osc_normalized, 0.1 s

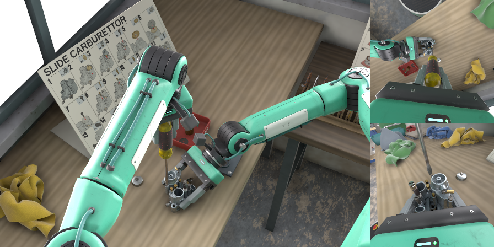R 561 -60 20, 28 84 -47, 95 -32 0, 75. L 574 -45 262, 6 -2 -100, 47 88 1, 31. Base. Camera 139 433 1053, 40 -51 -76, -79 -61 -1

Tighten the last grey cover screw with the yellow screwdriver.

[0.000, 0.000, 0.000, 0.000, 0.000, 0.000, -0.19, -0.001, 0.002, -0.001, -0.008, -0.004, 0.299, 1.00, 0.000, 0.000, 0.000]
